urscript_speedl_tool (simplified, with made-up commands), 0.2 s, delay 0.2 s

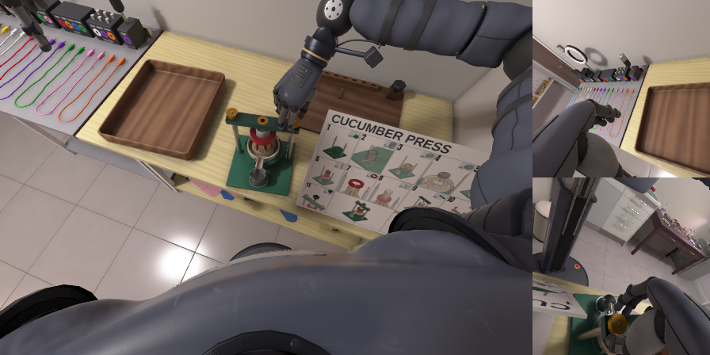R 71 441 349, 0 100 0, -66 0 -75, 33, tips 15 23 125, 24 70 125, 6 71 125, -10 40 66, -21 39 59. L -368 222 375, 0 100 1, 46 1 -89, 96, tips 15 12 123, 21 -106 124, 4 -106 125, -13 -107 122, -28 -104 102. Base. Head -12 66. Camera 653, 0 91 41, 100 0 0

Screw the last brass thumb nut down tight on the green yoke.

right: speedl(in_tool([-0.001, -0.003, -0.001, -0.01, 0.02, -0.49]), a=5)
right: rq_move(231)
right: set_thumb([-0.003, -0.007, 0.002])
right: set_index([0.000, 0.016, 0.001])
right: set_middle([0.000, 0.021, 0.001])
right: set_ring([0.000, 0.000, 0.000])
right: set_little([0.000, 0.000, 0.000])
left: speedl(in_tool([0.000, 0.000, 0.000, 0.00, 0.00, 0.00]), a=5)
left: rq_move(0)
left: set_thumb([0.000, 0.000, 0.000])
left: set_index([0.000, 0.000, 0.000])
left: set_middle([0.000, 0.000, 0.000])
left: set_ring([0.000, 0.000, 0.000])
left: set_little([0.000, 0.000, 0.000])
set_base([0.000, 0.000, 0.00])
set_head([0.00, 0.00])
